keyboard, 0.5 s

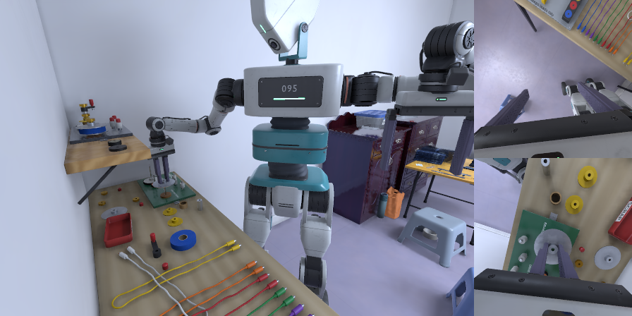R -352 420 968, 0 100 0, -71 0 -71, 24. L 411 197 490, 0 100 0, -96 0 28, 128. Base. Camera 515, -1 32 95, 100 3 0

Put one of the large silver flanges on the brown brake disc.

R> d1 f13 x9
